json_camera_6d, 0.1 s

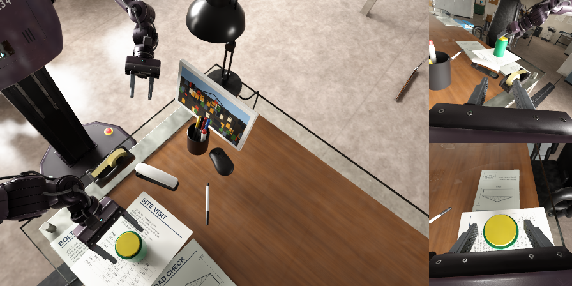R -229 258 733, 51 71 48, -59 70 -41, 85. L -238 -157 922, -1 98 -22, -96 -7 -26, 45. Camera 918, 9 -45 -89
{"right": {"position": [-0.229, 0.258, 0.733], "rotation": [0.625, 0.072, -0.777, -0.589, 0.697, -0.409], "gripper": 0.085}, "left": {"position": [-0.238, -0.157, 0.922], "rotation": [0.272, -0.207, -0.940, -0.962, -0.067, -0.264], "gripper": 0.045}}

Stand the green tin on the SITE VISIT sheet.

{"right": {"position": [-0.232, 0.243, 0.715], "rotation": [0.625, 0.072, -0.777, -0.589, 0.698, -0.408], "gripper": 0.085}, "left": {"position": [-0.238, -0.157, 0.922], "rotation": [0.273, -0.207, -0.940, -0.962, -0.067, -0.264], "gripper": 0.045}}
